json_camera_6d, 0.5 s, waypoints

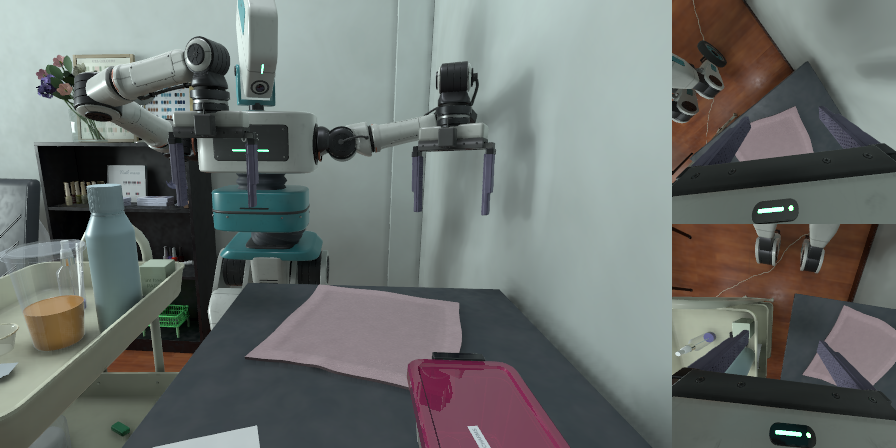R -232 -47 720, -1 98 22, 100 2 -5, 128. L 238 -34 769, 0 99 12, 84 6 -54, 128. Camera 1072, 1 -98 -22
{"right": {"position": [-0.232, -0.047, 0.720], "rotation": [0.053, -0.220, 0.974, 0.999, 0.017, -0.051], "gripper": 0.128}, "left": {"position": [0.238, -0.034, 0.769], "rotation": [0.545, -0.106, 0.832, 0.838, 0.064, -0.541], "gripper": 0.128}}

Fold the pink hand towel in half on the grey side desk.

{"right": {"position": [-0.232, -0.047, 0.720], "rotation": [0.054, -0.219, 0.974, 0.999, 0.018, -0.051], "gripper": 0.128}, "left": {"position": [0.183, -0.001, 0.765], "rotation": [0.878, 0.013, 0.478, 0.477, 0.030, -0.878], "gripper": 0.128}}
